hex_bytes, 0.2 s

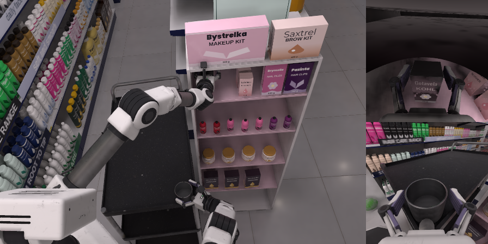R -122 1214 613, -82 17 55, 56 0 83, 96. L 28 821 976, 15 19 97, 99 0 -15, 75. Camera 2107, -8 76 64, 99 10 0

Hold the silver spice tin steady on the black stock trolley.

7FF8037FD8008008000008018038067EB7F0802387
